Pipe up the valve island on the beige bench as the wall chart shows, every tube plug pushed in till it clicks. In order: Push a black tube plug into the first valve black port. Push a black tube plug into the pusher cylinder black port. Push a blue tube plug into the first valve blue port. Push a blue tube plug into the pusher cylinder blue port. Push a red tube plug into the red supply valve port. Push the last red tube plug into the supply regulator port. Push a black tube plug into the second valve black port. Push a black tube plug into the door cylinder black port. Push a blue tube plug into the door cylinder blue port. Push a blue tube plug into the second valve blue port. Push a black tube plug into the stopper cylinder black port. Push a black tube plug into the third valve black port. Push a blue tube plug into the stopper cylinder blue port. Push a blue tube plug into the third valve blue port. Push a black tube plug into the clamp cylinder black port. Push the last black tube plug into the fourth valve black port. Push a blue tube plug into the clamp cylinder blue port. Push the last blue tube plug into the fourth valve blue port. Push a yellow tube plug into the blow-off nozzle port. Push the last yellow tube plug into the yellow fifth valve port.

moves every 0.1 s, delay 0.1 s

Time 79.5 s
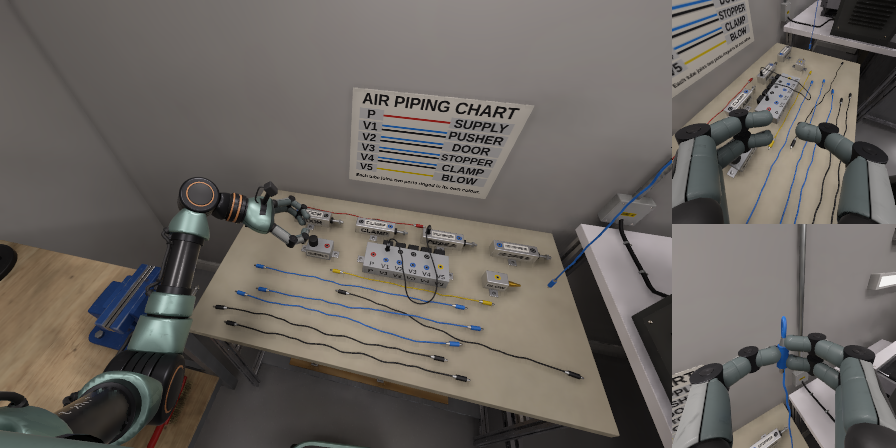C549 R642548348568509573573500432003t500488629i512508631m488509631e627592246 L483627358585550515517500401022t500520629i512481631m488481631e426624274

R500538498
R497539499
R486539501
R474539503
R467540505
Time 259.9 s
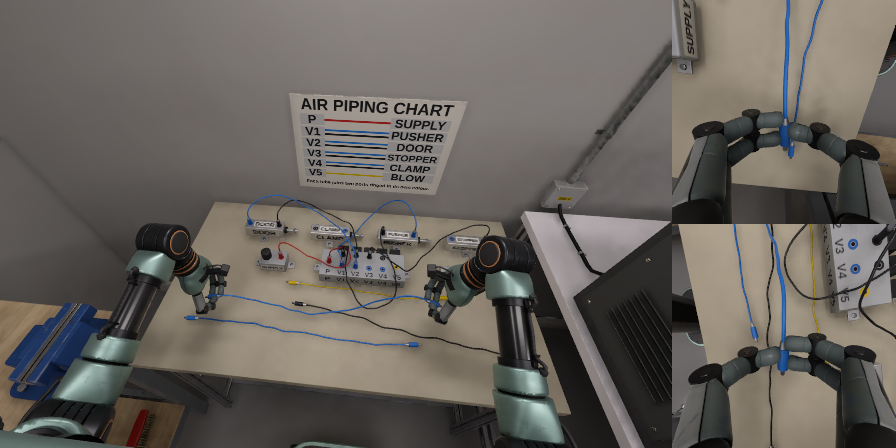C549 R552656332454588515529499596004t500488628i512508629m488509630e573630248 L427663336516599501503501400003t500512628i512492630m488491630e406623258

R473482544510512529500 L526462502500487492500
R468492549512512529500 L532470502501484491500
R465499551513514529500 L539481502502481490500
R464506545514515527500 L542491502503480489500
R462513537516518524500 L544497502504479489500
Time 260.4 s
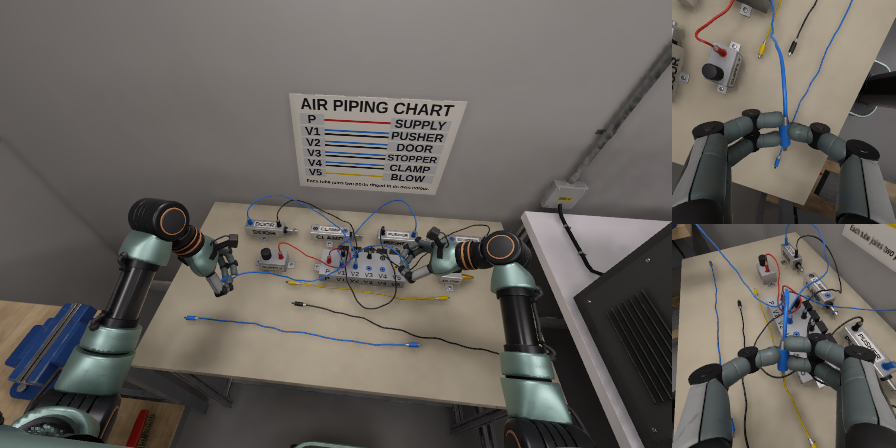C549 R536651355426553540548501588004t500488628i512508629m488509630e569629253 L443650337529595510530501405003t500512628i512492630m488491630e412626259

R465525527515518520500 L542500501504479489500
R473538517511515514500 L537502501505481490500
R483542508507511508500 L531502501505485493500
R493535503503506503500 L524502501504489495500
R498524500501503501500 L516501500503492497500
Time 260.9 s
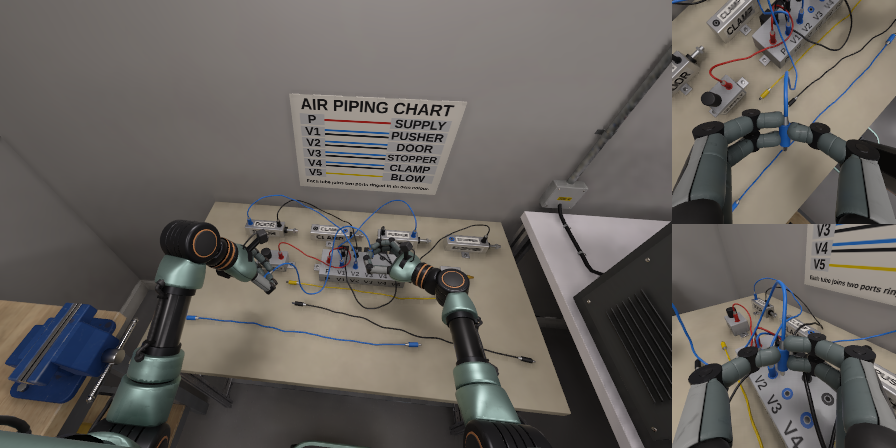C549 R521667367428522566568500574004t500488628i512508629m488509630e558630253 L464650339538588529560500420003t500512628i512492630m488491630e431632250

R500510499
R500502499
hold
hold
hold
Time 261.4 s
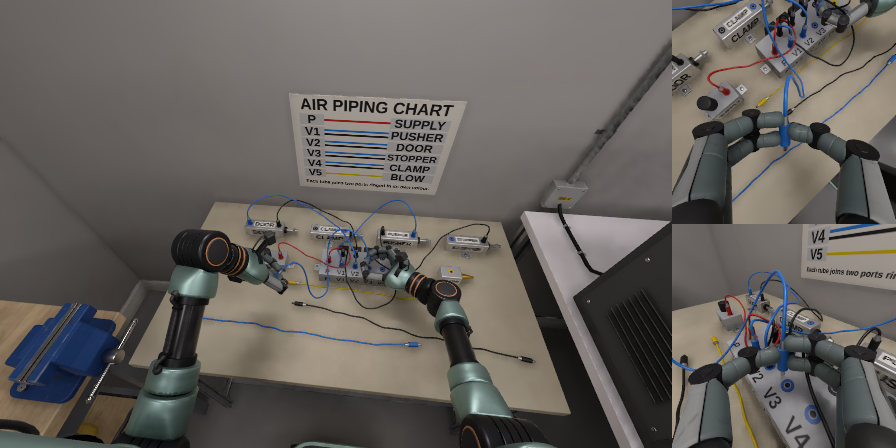C549 R521671367429521567569500573004t500488628i512508629m488509630e558630254 L466651339538587532564500423003t500512628i512492630m488491630e433633249

R501507502
R502513504
R502512502
R501509500
R500506499
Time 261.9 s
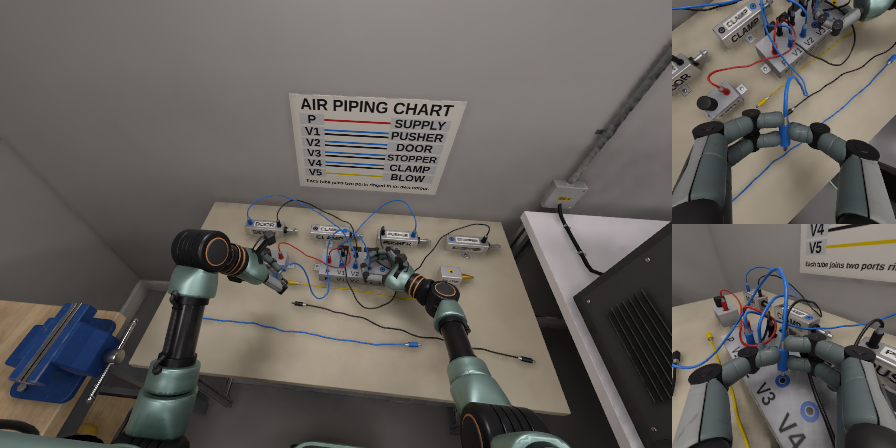C549 R522676368429521567569500573003t500488628i512508629m488509630e559628258 L466651339538587532564500423003t500512628i512492630m488491630e433633249

R500504498
R502504496
R504504494
R505505492
R506505491t500516489i500486492m500485491
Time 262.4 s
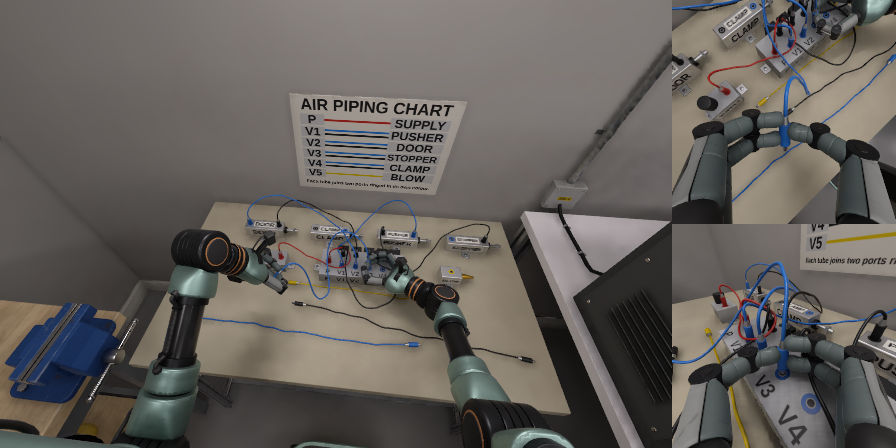C549 R523678368429521567569500573004t500488629i512508629m488509631e560628258 L466651339538587532564500423003t500512628i512492630m488491630e433633249

hold
R503505494
hold
hold
hold
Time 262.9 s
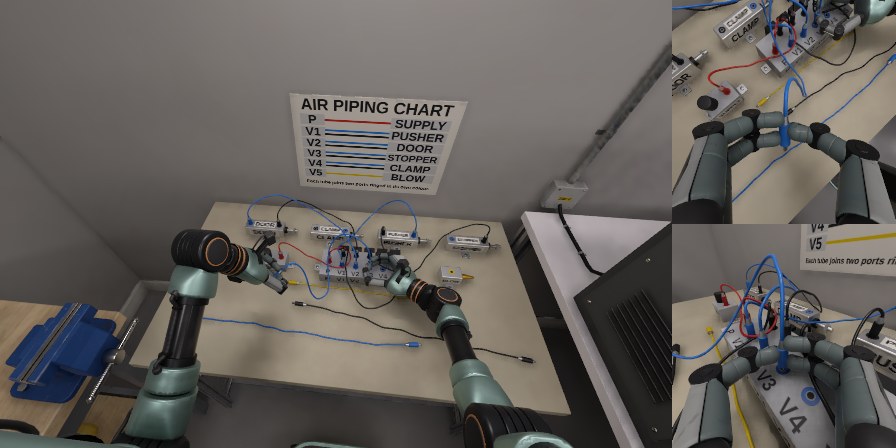C549 R523678367429520568569500572004t500488629i512508629m488509631e560628257 L466651339538587532564500423003t500512628i512492630m488491630e433633249

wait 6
R503506494
R502508493
R502510493
R502511494
R502511494
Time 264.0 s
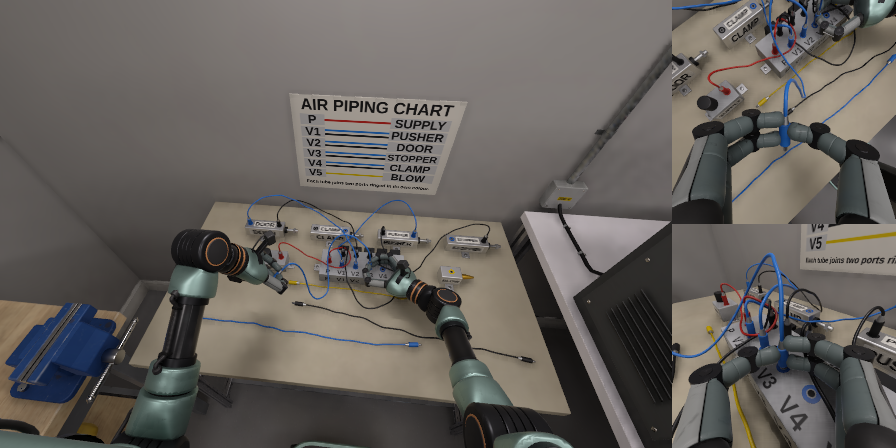C549 R523678367429520568569499572004t500488629i512507629m488509632e560628258 L466651339538587532564500423003t500512628i512492630m488491630e433633249

R501512495
hold
hold
hold
hold
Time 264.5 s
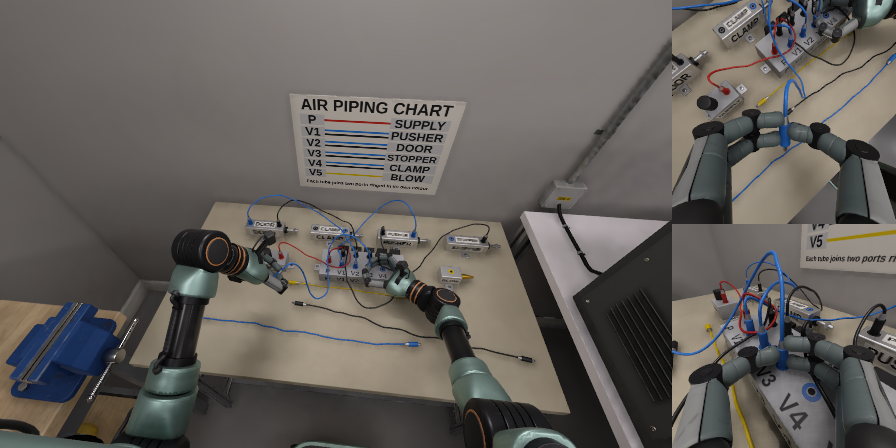C549 R523679367429520568569499572004t500488629i512507630m488509631e560628259 L466651340538587532564500423003t500512628i512492630m488491630e433633250

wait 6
Rt500516489i500487493
Rt500509494i500495496m500493494
Rt500498500i500506500m500504498
Rt500492501i500511501m500509499
Rt500491502i500511502m500510500
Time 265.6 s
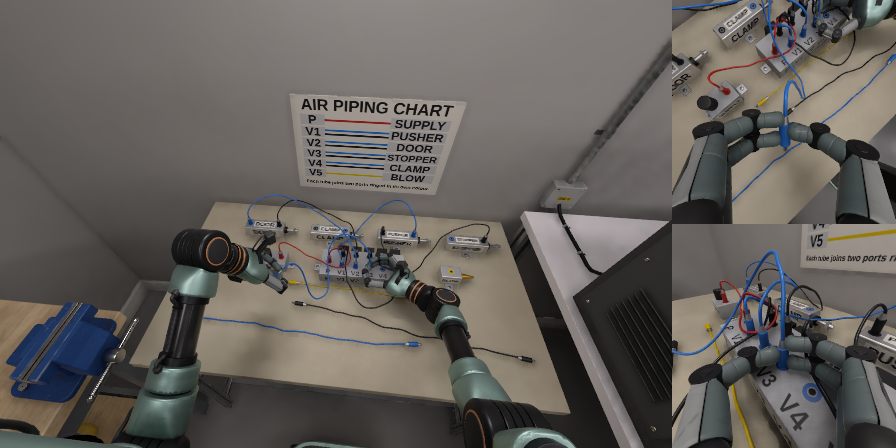C549 R523680367429521567569499573012t500484630i512514630m488512629e560628259 L466651340538587532564500423003t500512628i512492630m488491630e434633250

Rt500493500i500508501m500510501
Rt500498499i500503500m500510501
Rm500509502
Rt500501500m500509502
Rm500508503
R506505495m500508503
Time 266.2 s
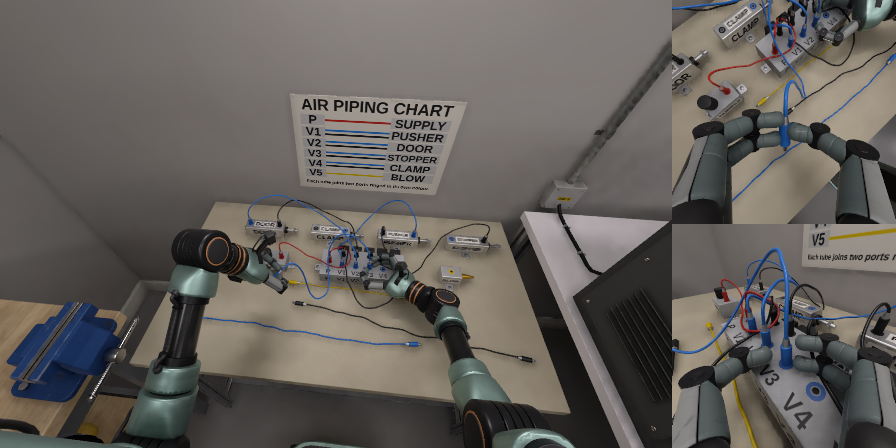C549 R523680367429521567569498573021t500480629i512519630m488517629e560628259 L466650340538587532564500423003t500512628i512492630m488491630e434633250

R513499488m500508503
R518489482m500507503
R517474481m500503501
R514463480499500500500
R509458478498501499500m500497499
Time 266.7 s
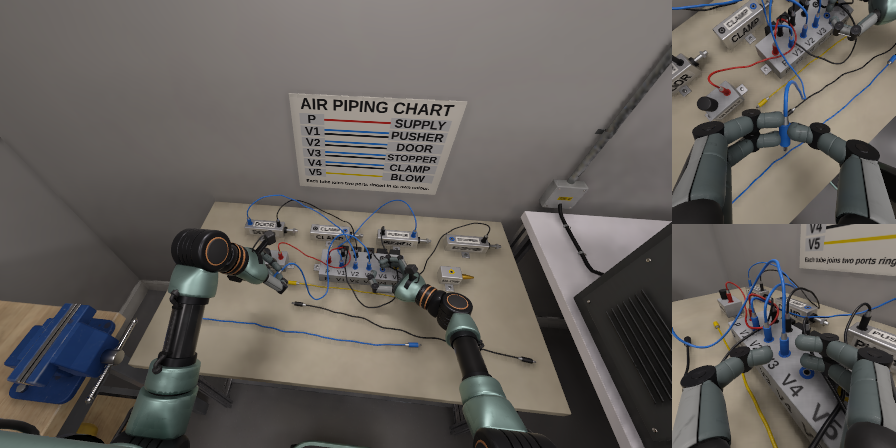C549 R529672359429522567569500573024t500480630i512519630m488525632e563632243 L466650339538587532564500423003t500512628i512492630m488491630e433633249

R505458475498501498500m500495499
R504460469497502497500m500494499
R506468459495503495500m500496499
R507479450493503494500
R506489445492503494500
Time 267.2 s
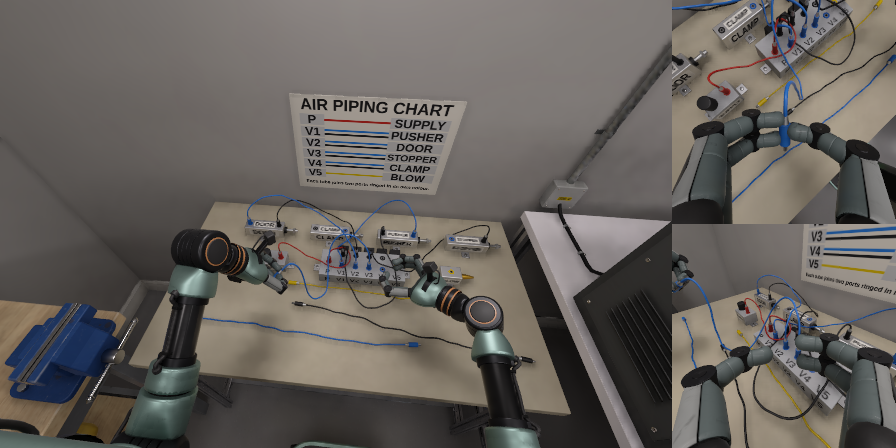C549 R533653342435533568572500569022t500480630i512519630m488519631e565633219 L466651339538587532564500423003t500512628i512492630m488491630e433633249

R506495446492504494500
R506499451493503494500
R505501458494502495500
R503501469495502497500
R502501480497501498500
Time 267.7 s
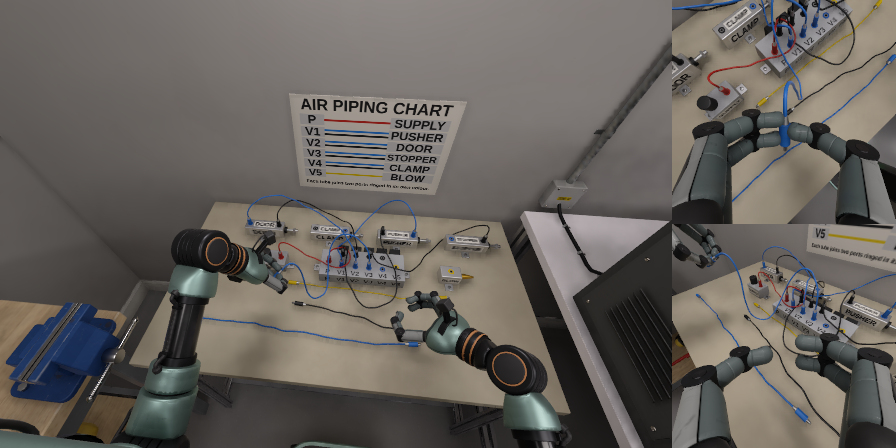C549 R537652316443549566576501565021t500480630i512519630m488519631e568627197 L466650340538587532564500423003t500512628i512492630m488491630e433633250

R501500491
hold
R500499499500500500500
hold
hold
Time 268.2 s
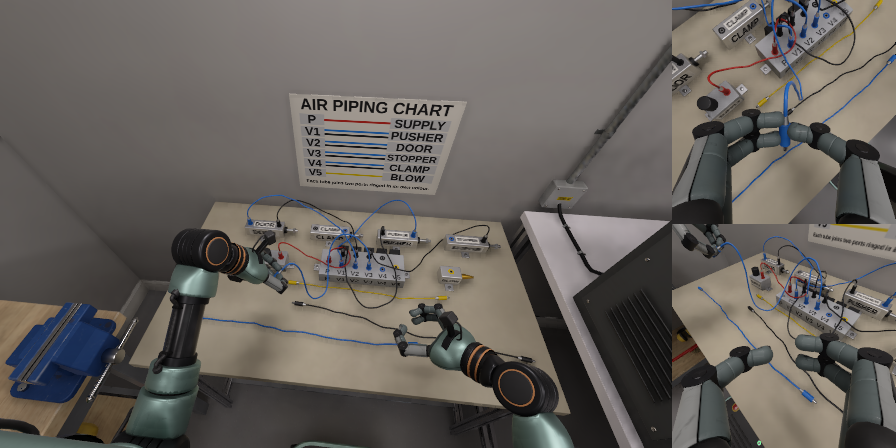C549 R537652312444551565577501564021t500480630i512519630m488519631e569626194 L466651340538587532564500423003t500512628i512492630m488491630e433633250

hold
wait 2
B502497496
B508489484
R501500500 B515478467
B522468452
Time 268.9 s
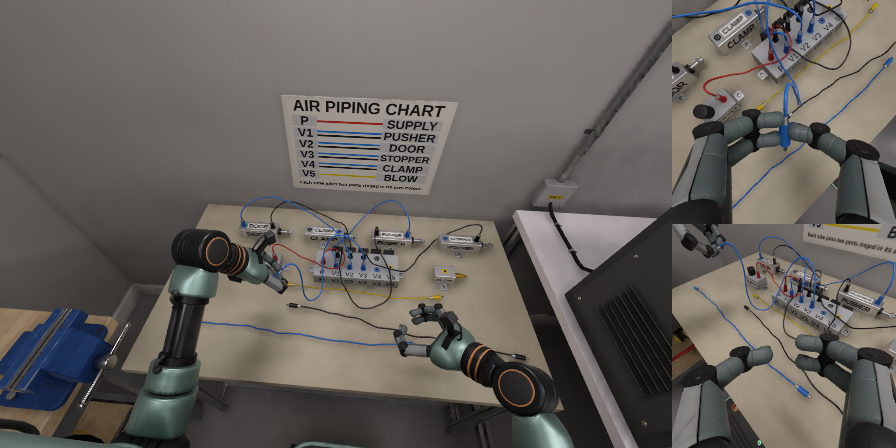C549 R538652313445551566577500564021t500480630i512519630m488519631e570626196 L467651340539586532564500423003t500512628i512492630m488491630e433633248

B526461442
B529457436
B529455434
B527459439
B522466449
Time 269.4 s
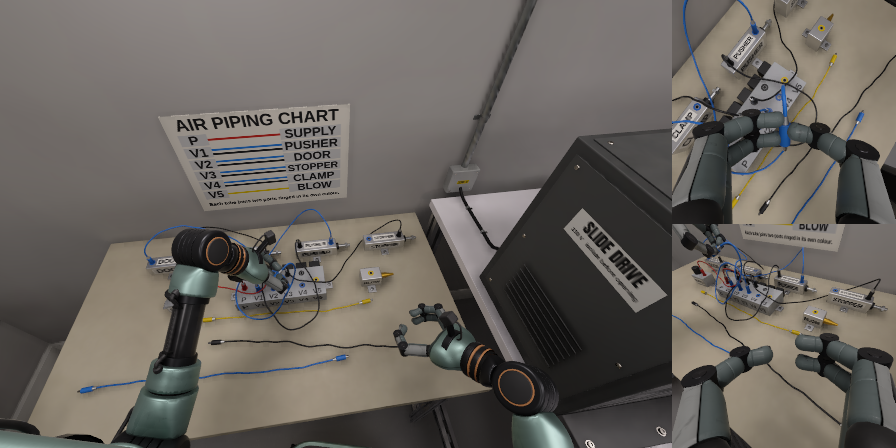C549 R537652312444551565577501564021t500480630i512519630m488519631e566626194 L465651339538587532564500423003t500512628i512492630m488491630e430633246

B516477464
B509487479
hold
hold
L497499499500500499500
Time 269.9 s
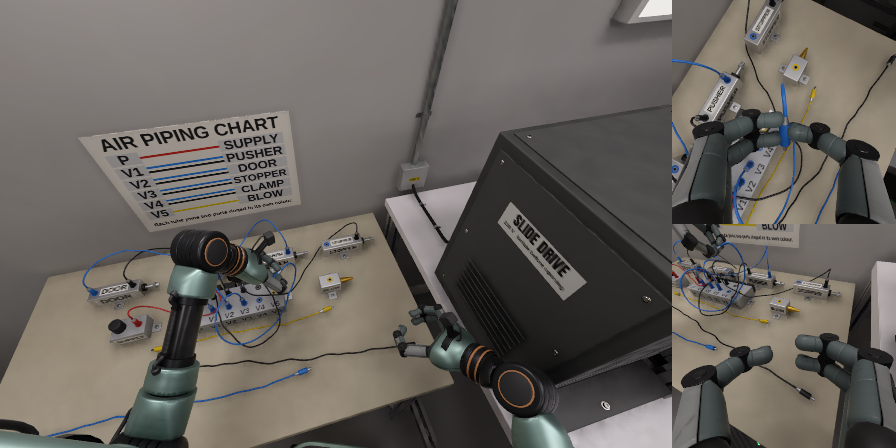C549 R537652312444551566577501564021t500480630i512519630m488519631e568626194 L465650339538587532564501423003t500512628i512492630m488491630e432633249

hold
hold
hold
hold
hold
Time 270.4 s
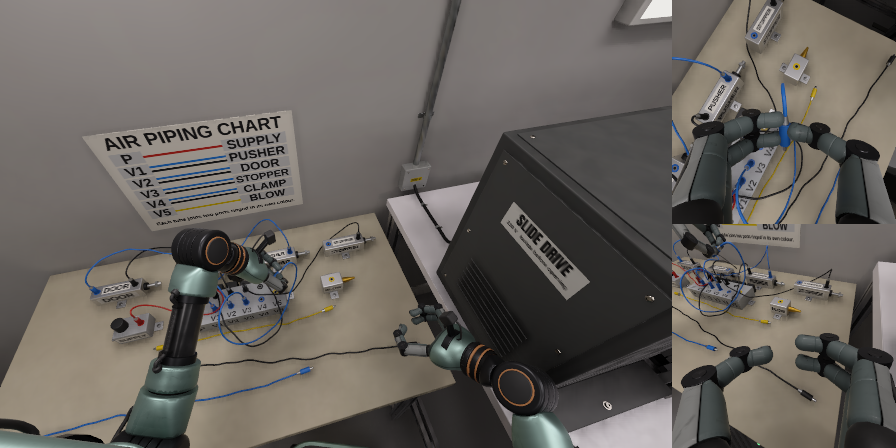C549 R537652312444551565577501564021t500480630i512519630m488519631e568626194 L466650340538587532564500423003t500512628i512492630m488491630e432633249

hold
hold
hold
L506498510503499496500
R500498499 L513498521507497492500
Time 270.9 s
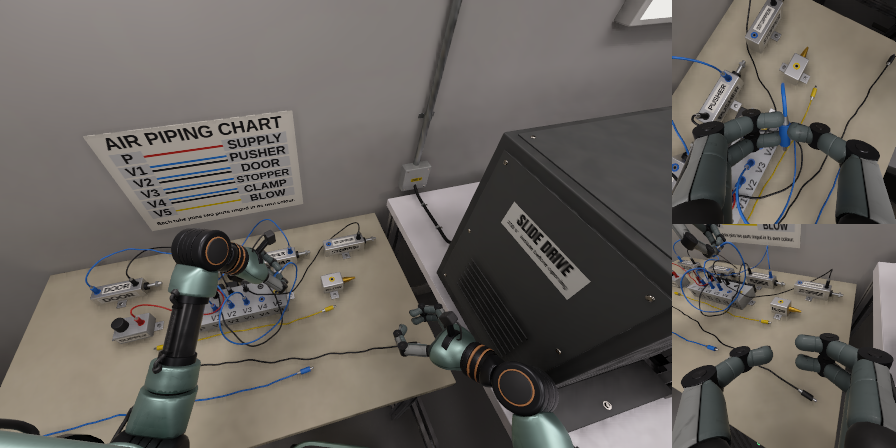C549 R537652312444551566577501564021t500480630i512519630m488519631e568626195 L467650342540585534564500423003t500512628i512492630m488491630e433633250

R499497499 L520498533511496488500
R500497499 L526498543515494484500
R500497499 L528499547517494482500
R500496498 L528500547518494482500
R499496498 L528502546518494483500
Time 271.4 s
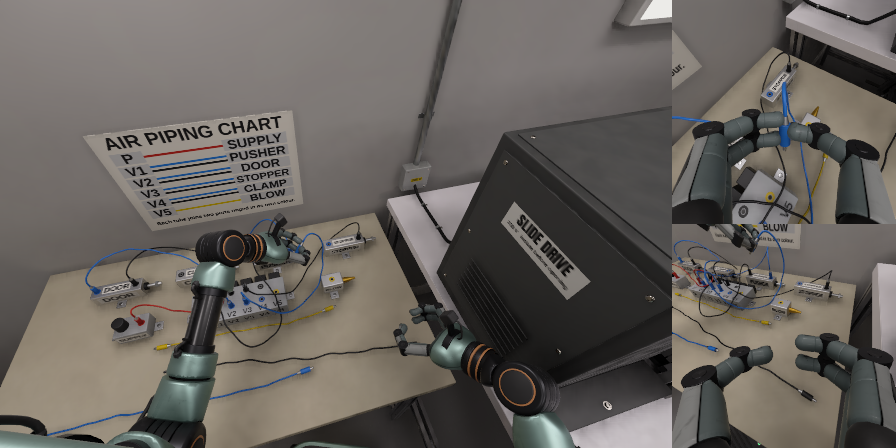C549 R537651312444551566577501564021t500480630i512519630m488519631e569626194 L481650365557560557571500430003t500512628i512492630m488490630e440633254

R499497498501501500500 L528505547518493484500
L525511540517494486500
R499499498 L523518536515495487500
L517525528512496491500
R499500498501500500500 L510531518508497495500
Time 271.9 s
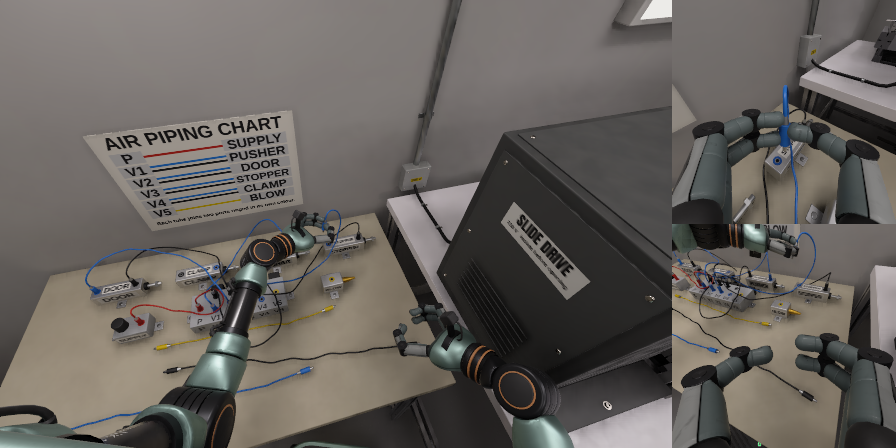C549 R537650312445551566577501563021t500480630i512519630m488519631e567626193 L494657387561526575577500436003t500512628i512492630m488490630e448629265

L505535510505497497500
R499500498 L502529504502498498500
R499500498 L501522500
L500511499
hold
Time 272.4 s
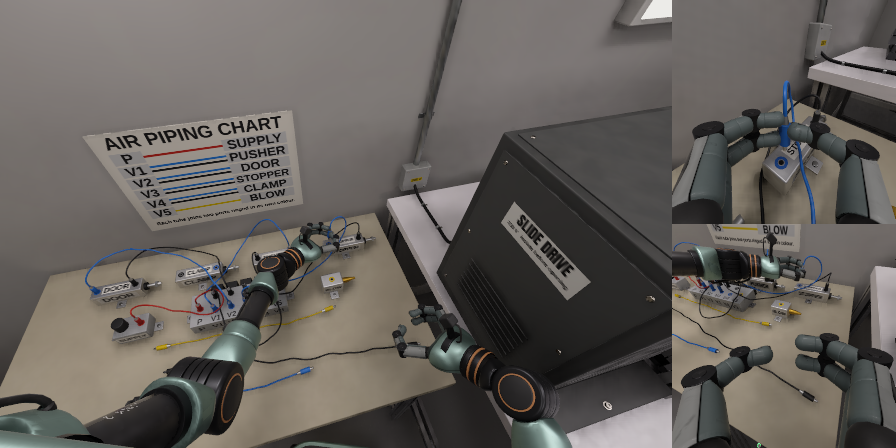C549 R536651311445550567577500563021t500480630i512519630m488519631e567626193 L495671390560521577579500439003t500512628i512492630m488490630e450626273

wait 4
L499499499
hold
hold
L499507500
L499514502
L500512502
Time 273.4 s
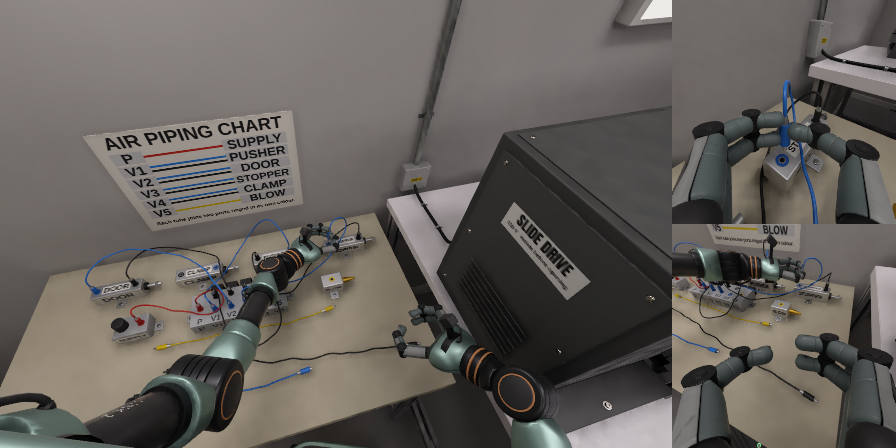C549 R536651311445550567577500563021t500480630i512519630m488519631e567626193 L495674390560521577579500439003t500512628i512492630m488490630e449625276

L500508500
L499505499
L499504498
L498502496
L497503493
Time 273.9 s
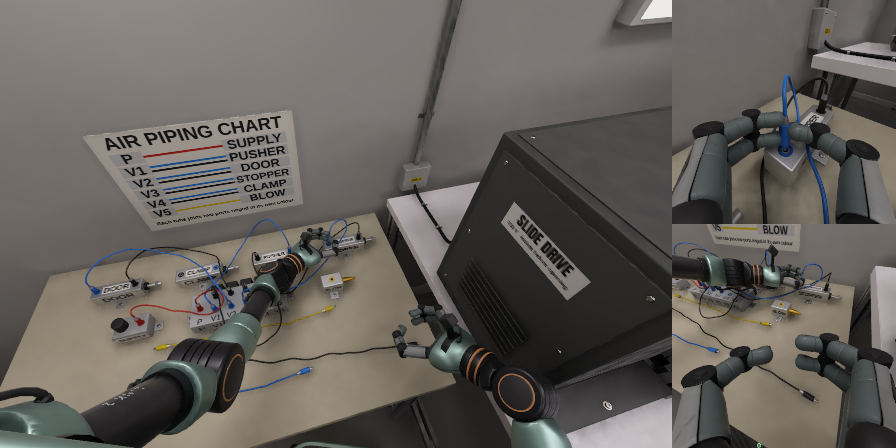C549 R536651311445550567577500563021t500480630i512519630m488519631e567626193 L495677391560521577579500439003t500512628i512492630m488491630e449623278

L496504491t500484489i500514492m500515491
L495505491
L496505492
hold
hold
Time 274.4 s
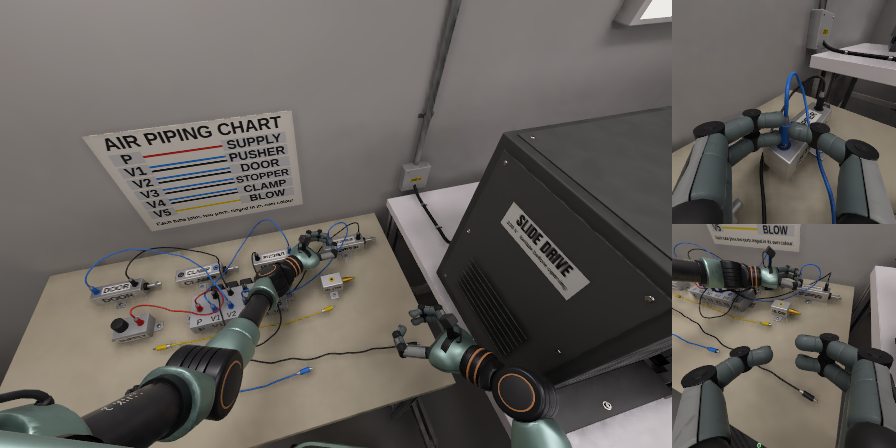C549 R536651311445550567577500563021t500480630i512519630m488519631e567626193 L494678389560520577579500438003t500512629i512492630m488490632e449624276

hold
hold
hold
L496506494
L496508494
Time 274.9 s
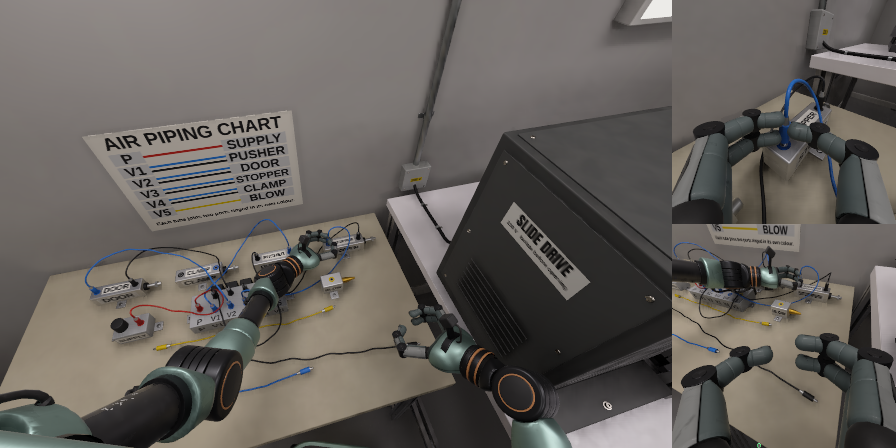C549 R536651311445550567577500563021t500480630i512519630m488519631e567626193 L494678389560520577579500438003t500512629i512493630m488490632e449624276

L496510494
L496511494
L497511495
L498511495
hold
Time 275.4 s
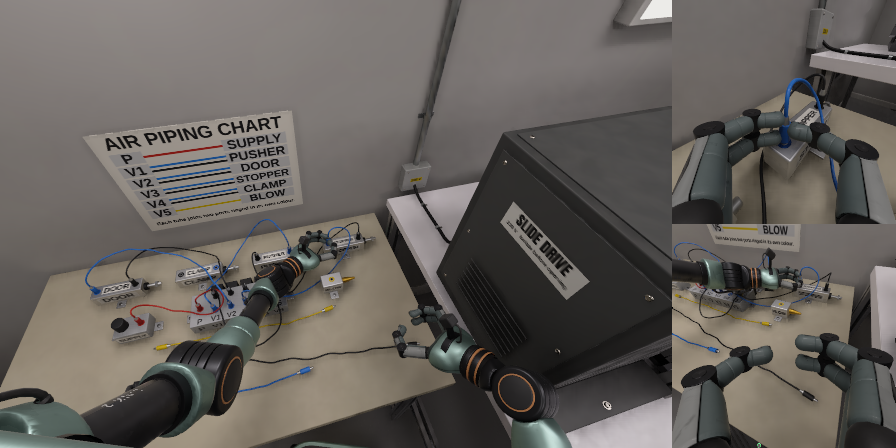C549 R536651311445550567577500563021t500480630i512519630m488519631e567626193 L494679389560519577579500438003t500512629i512493630m488490632e449623279

hold
hold
hold
Lt500483488i500514492m500516490
Lt500488492i500508495m500511493
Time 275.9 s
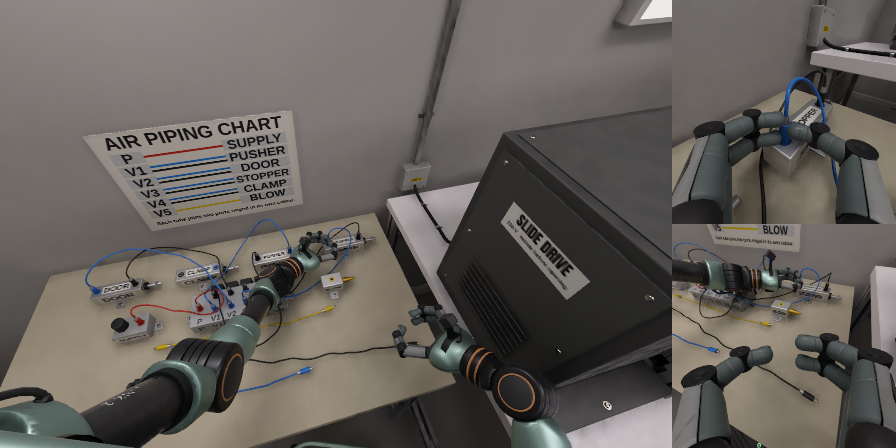C549 R536651311445550567577500563021t500480630i512519630m488519631e567626193 L494679389560520577579500438003t500512630i512493630m488490632e449623279

Lt500499498i500498499m500500497
Lt500507501i500490500m500492498
Lt500509502i500489501m500491499
Lt500509502i500489502m500491500
L497505498t500504500i500495501m500492501
Lt500500499i500499500m500492501
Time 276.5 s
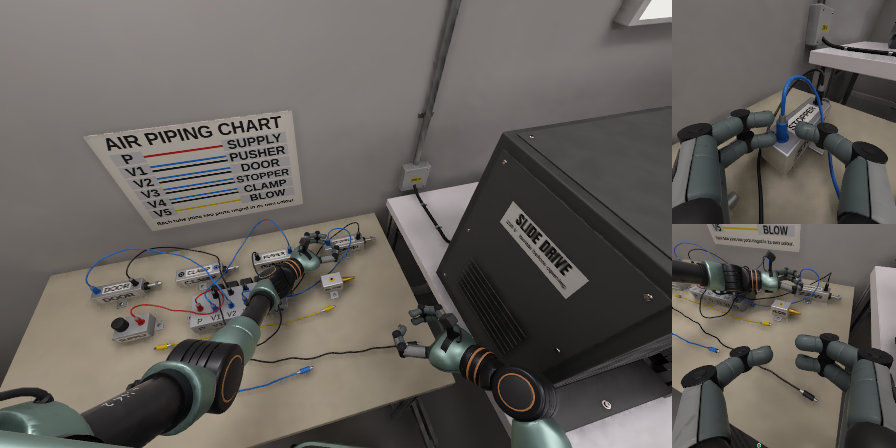C549 R536651312445550567577500563021t500480630i512519630m488519631e566626194 L494680389560520577579500438021t500521630i512481631m488484629e449623279

hold
L496505498m500493503
L495504497m500493503
L491499490m500494504
L487492483
L486478482500501500500m500498502
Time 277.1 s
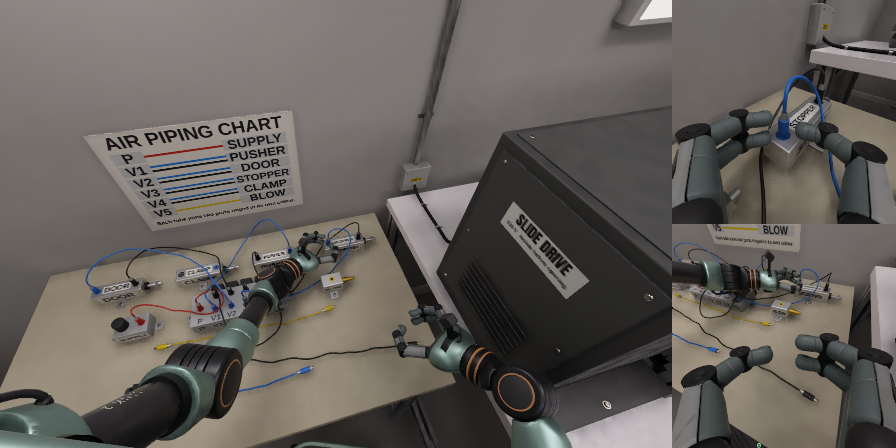C549 R536651311445550567577500563021t500480630i512519630m488519631e567626193 L492680386560522577579500439023t500520630i512481631m488477631e447627270

L489464484500501500500m500503499
L492459485498502501500m500505499
L498457488496504503500
L501455491495506505500m500503499
L503457489491510508500
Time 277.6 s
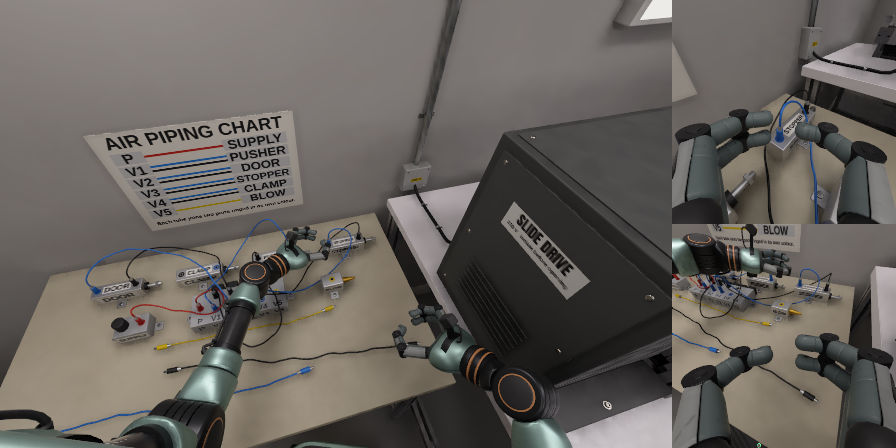C549 R536651312445550567577500564021t500480630i512519630m488519631e567626193 L488660378563527573576500435021t500520630i512481631m488481631e444632257

L505462485487514513500
L506466483486515515500
L506471483487515514500
L505474486490513512500
L504477489493510510500
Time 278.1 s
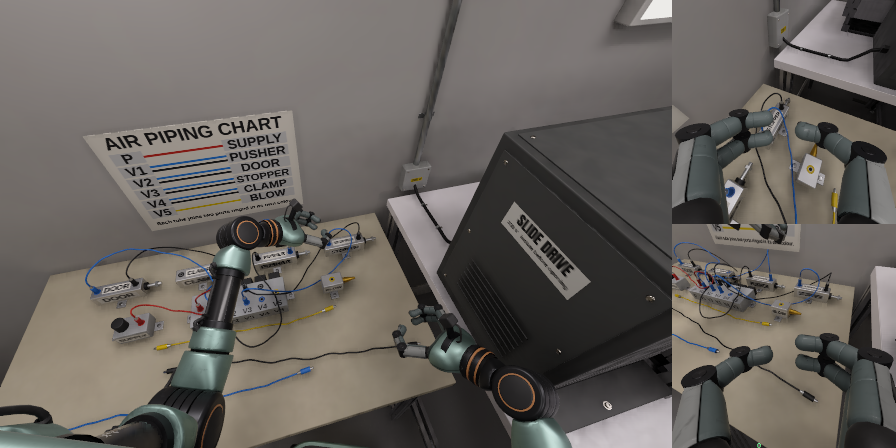C549 R536651311445550567577500563021t500480630i512519630m488519631e567626193 L491642370567556548558500418021t500520630i512481631m488481631e444629267

L503485493496506506500
hold
hold
hold
hold
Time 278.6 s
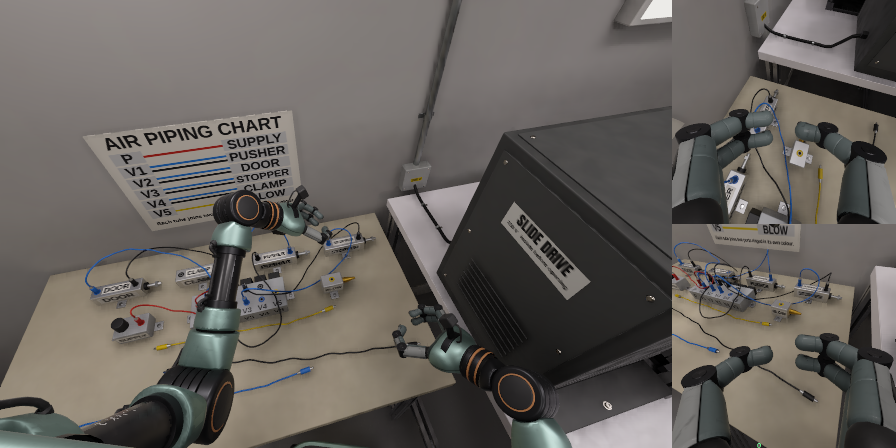C549 R536651311445550567577500563021t500480630i512519630m488519631e567626193 L492637367566564540552500414021t500520630i512481631m488481631e446628270

B499501506
B496505520
B493509536
B490513550
B488515560
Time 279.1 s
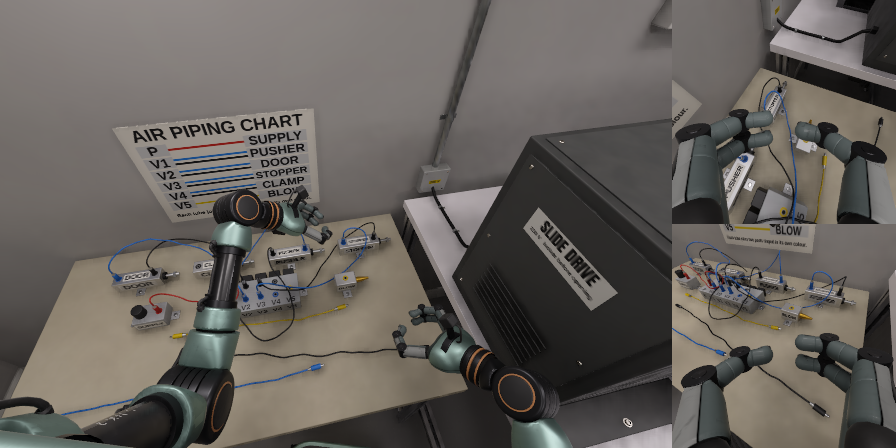C549 R536651311445550567577500564021t500480630i512519630m488519631e566626192 L491637367566564540552500414021t500520630i512481631m488481631e445628269

B487516565
B487516566
B489514560
B491511548
B494508533
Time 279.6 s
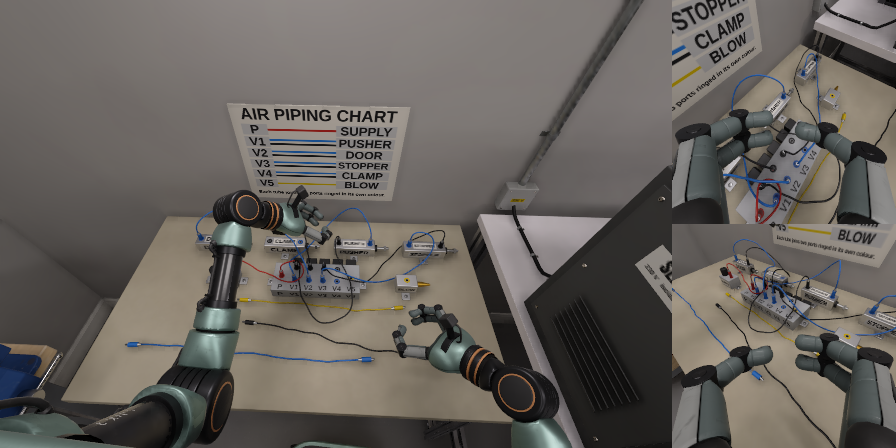C549 R537651311445550567577500563021t500480630i512519630m488519631e568626192 L492637368566563540552500414021t500520630i512481631m488481631e448628271

B497504516
hold
hold
hold
hold
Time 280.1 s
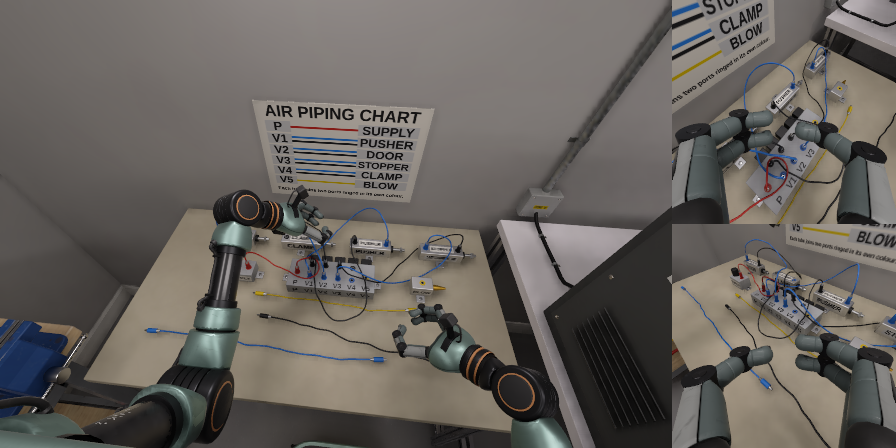C549 R536651311445550567577500563021t500480630i512519630m488519631e566626193 L492637368566563540552500414021t500520630i512481631m488481631e445628270

hold
hold
hold
hold
R509497495496498497500 L496497488499502502500
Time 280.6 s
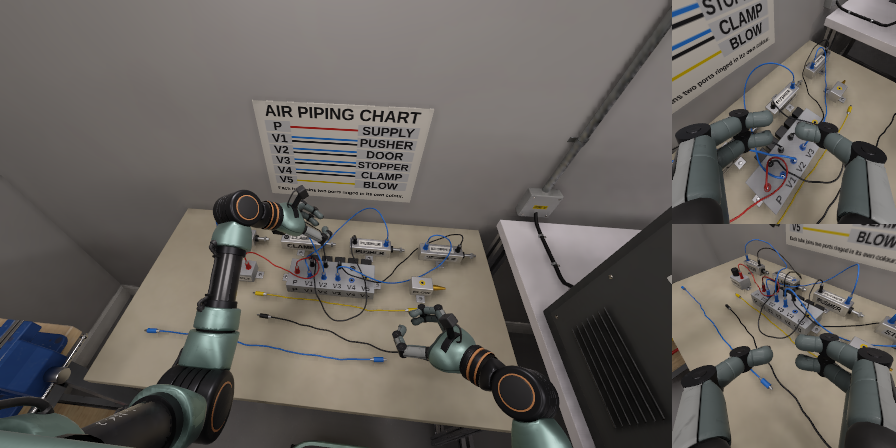C549 R537651311445551566577501564021t500480630i512519630m488519631e567626193 L492637367566564539551500414021t500520630i512481631m488481631e446628270

R518495491492496493500 L492494474498505504500
R528494489487494488500 L487492461497508506500
R536495489484492485500 L482492452496510507500
R541497493483490483500 L477495448496512509500
R543499497484490482500 L473501450496514510500
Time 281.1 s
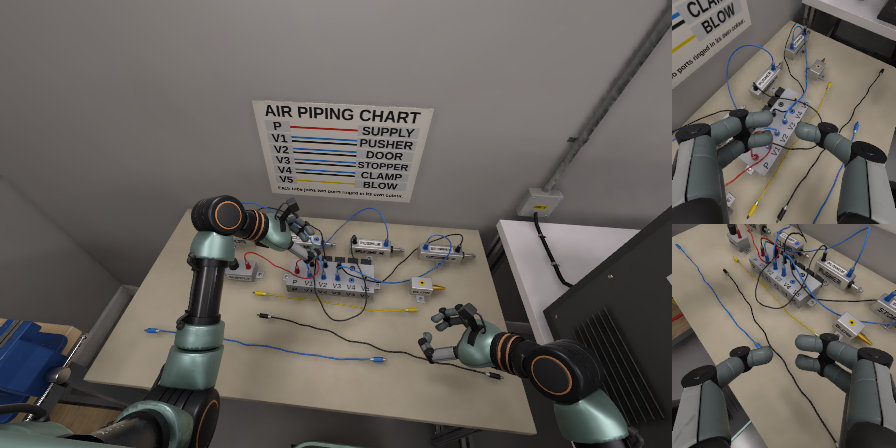C549 R552649306452576545568500573021t500480630i512519630m488519631e598620204 L483634346563573527538500408021t500520630i512481631m488481631e438631262

R543502500484490481500 L467513460496516510500
R541505501485489481500 L462525472497517510500
R540511499487487481500 L461536485497517511500
R539518494488485482500 L464542495497517513500
R537527488490484483500 L470544499499516518500
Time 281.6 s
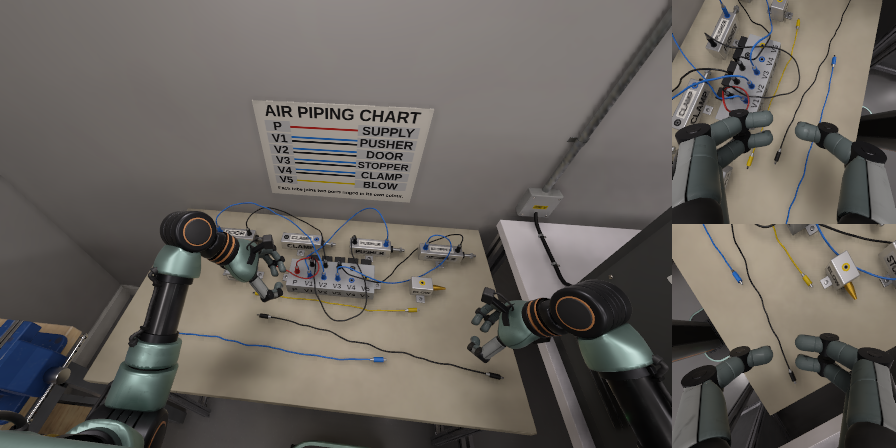C549 R579656304479597512548500588021t500480630i512519630m488519631e606619221 L463652333548588503506500400021t500520630i512481631m488481631e423630258

R532534485493485485500 L477543499500514523500
R528540481494485487500 L481544497501512527500
R523541482496486489500 L484543496502510527500
R516540486498490492500 L488543496502508522500
R510537490499493494500 L491541498502506516500
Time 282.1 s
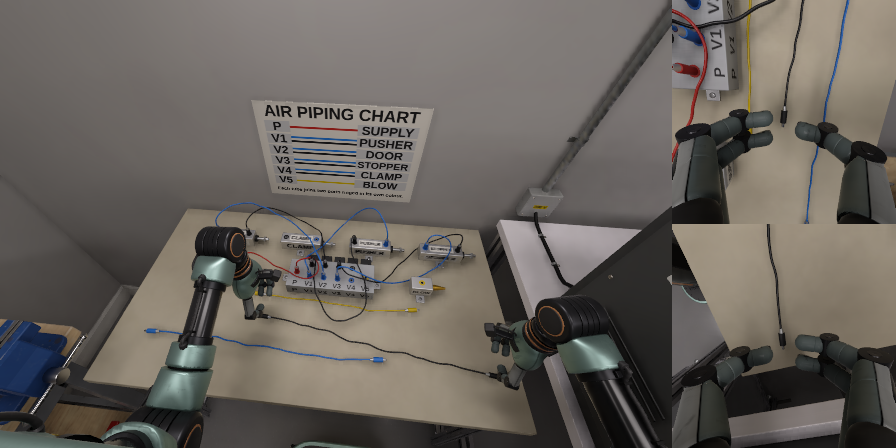C549 R591676297496600501526500596021t500480630i512519630m488519631e598623217 L453675332510599498487500401021t500520630i512481631m488481631e439632255

R505531494499496496500 L494535499502504511500
R502522497500498498500 L497526499
R500511499 L499513499501501502500
hold
L500499499501500500500
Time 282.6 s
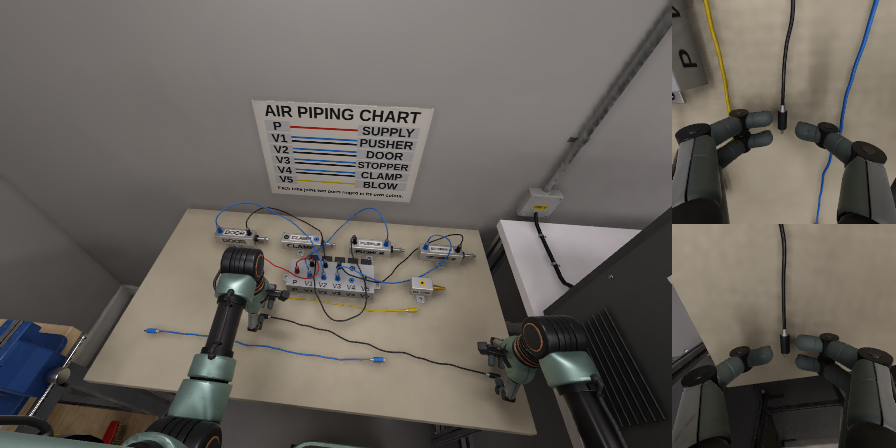C549 R593687295500600500522500598021t500480630i512519630m488519631e593626216 L451687332500600499482499402021t500520630i512481631m488481631e444633253

hold
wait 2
L499499500
L499499501
hold
hold
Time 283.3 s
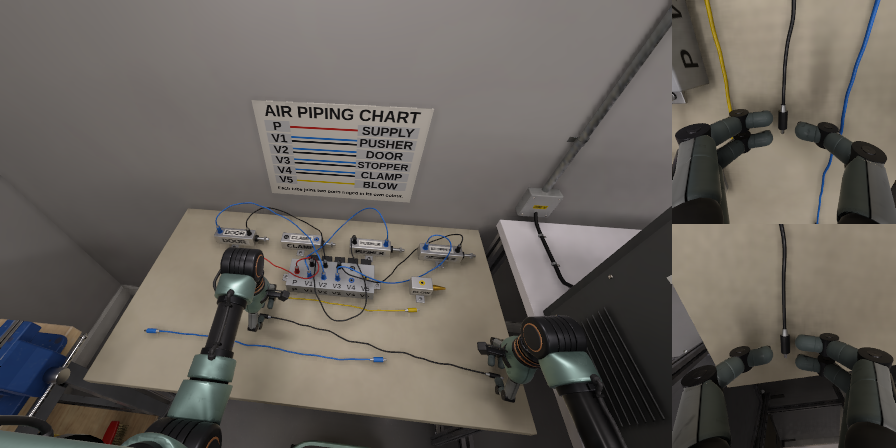C549 R593687295500600500522500597021t500480630i512519630m488519631e593626216 L451687332500600500482500402021t500520630i512481631m488481631e444633253

hold
R498505499500501499500 L500505498500498500500
R497511499 L500512498500497500500
R498513499500501500500 L500514498
R499511500 L500512499
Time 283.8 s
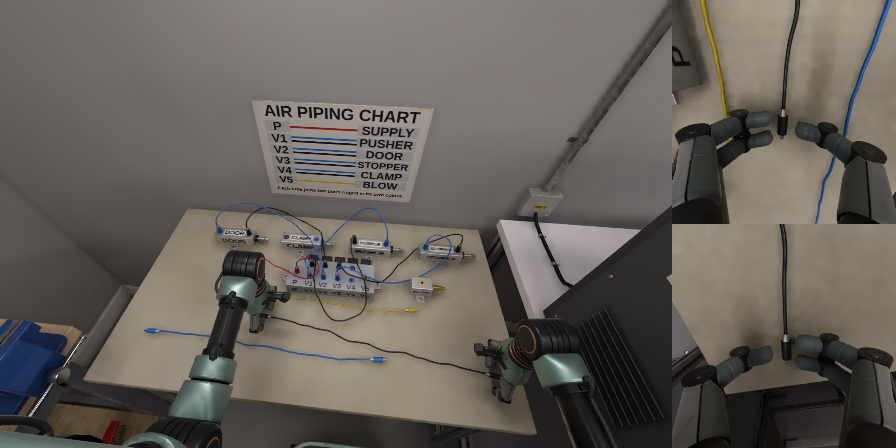C549 R593691295500600500523500597021t500480630i512519630m488519631e590627216 L452691332500600500485500401021t500520630i512481631m488481631e444633253

R500510499 L500511499
R500508499 L500508500501500500500
R500505499 L500504499
hold
hold
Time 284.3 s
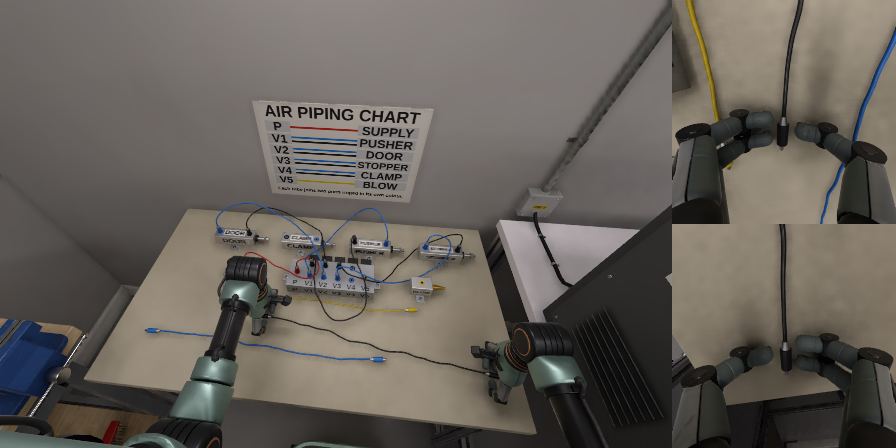C549 R593694296500600500524500597021t500481629i512519630m488518630e589628217 L452694333500600501485501401020t500519629i512482630m488482630e444633253

Rt500503501i500496501m500496501 Lt500497501i500504501m500504501
hold
Ri500496501m500496501 Lt500496500i500505500m500505500
Rt500503500i500495500m500495500 Lt500497500i500505500m500505500
Rt500503500i500495500m500495500 Lt500497500i500505500m500505500
Rt500503500i500495500m500495500 Lt500497501i500504501
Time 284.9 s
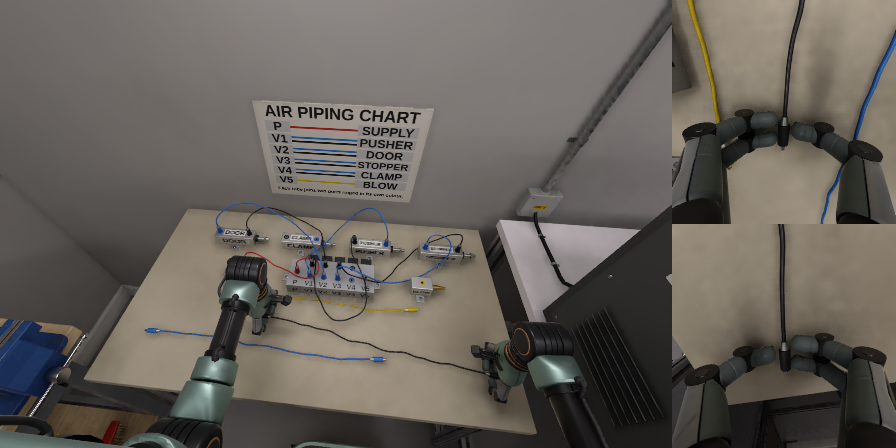C549 R593694296500600500524500597012t500484629i512513630m488513630e589628217 L452694333500600501485501401010t500515629i512487630m488487630e444633253

Rt500503501i500496501m500496501 Lt500502501i500504501m500499501
Rt500498501i500496501m500501501 Lt500501500i500500501m500500501
Rt500502499i500499499m500498499 Lt500495497i500504498m500505498
Rt500509495i500493496m500492496 Lt500488493i500508495m500510495
Rt500516491i500489493m500487493 Lt500484489i500512492m500513492
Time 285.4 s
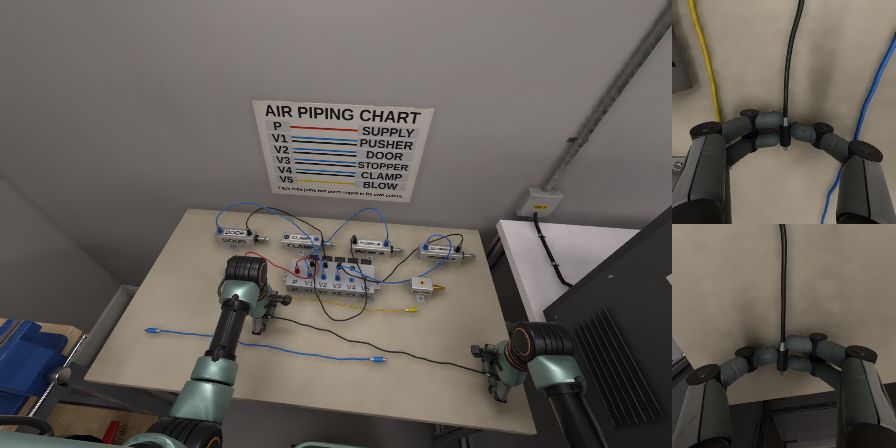C549 R593694296500600500524500597007t500486629i512509630m488510630e589628217 L452694333500600501485501401006t500514628i512491630m488490630e444633253

Rt500516490i500487493m500486493 Lt500484491i500513493m500513493
R499499498 L500499498
R497489498500500501500t500515490 L501488498499500499500
R495476500501500503500i500487493 L503474498499499497500i500513493m500514493
R490461504502501507500t500516490m500486492 L502456498499495492500t500485490i500514492m500515492
